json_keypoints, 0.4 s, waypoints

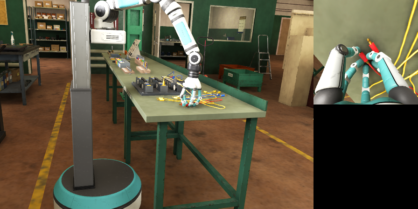R 486 -379 877, -8 -2 -100, 96 27 -8, 41, tips 0 -35 148, 14 -4 148, 15 20 147, -15 20 147, -11 -3 146. Base. Camera -78 -1717 1259, 26 93 -26, 97 -26 4
{"arm": {"points": [494.8, -376.8, 996.6, 456.7, -387.7, 879.3, 514.8, -371.1, 874.5], "thumb": [0.0, -35.1, 147.9], "index": [14.0, -3.8, 148.0], "middle": [14.7, 19.8, 147.1], "ring": [-14.7, 20.5, 147.0], "little": [-11.3, -3.1, 146.0]}, "base": [0.0, 0.0, 0.000]}

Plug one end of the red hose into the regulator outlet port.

{"arm": {"points": [489.0, -379.0, 1019.5, 456.7, -388.1, 900.2, 516.1, -371.2, 898.9], "thumb": [0.0, -39.1, 144.0], "index": [8.8, -3.8, 145.9], "middle": [13.7, 19.8, 146.1], "ring": [-13.7, 18.5, 146.1], "little": [-5.7, -2.0, 142.9]}, "base": [-0.1, 0.0, 0.000]}
